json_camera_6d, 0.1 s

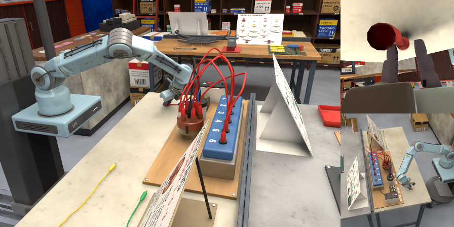R -8 -58 1408, -35 63 69, -69 33 -65, 22. Base. Camera 575, -3 -90 -43
{"arm": {"position": [-0.008, -0.058, 1.408], "rotation": [0.639, 0.700, -0.318, -0.685, 0.331, -0.649], "gripper": 0.022}, "base": [0.000, 0.000, 0.000]}

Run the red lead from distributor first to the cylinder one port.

{"arm": {"position": [-0.007, -0.053, 1.408], "rotation": [0.640, 0.699, -0.318, -0.685, 0.331, -0.649], "gripper": 0.022}, "base": [0.000, 0.000, 0.000]}
